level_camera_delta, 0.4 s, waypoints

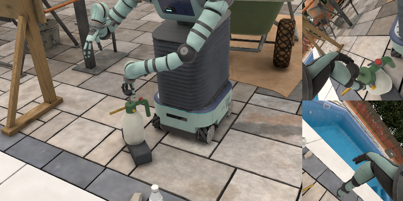R -324 633 1534, 0 100 0, -53 0 -85, 81, tips 13 -10 103, 18 89 104, 3 90 105. L -185 917 1602, 7 100 -5, 59 -8 -80, 66, tips 13 0 105, 18 -79 106, 3 -78 105. Camera 1301, -4 52 86, 100 8 0

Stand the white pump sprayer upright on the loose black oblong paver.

R500499500i500500500m500500500 L495438503500500500515t501511499i500490499m500488500
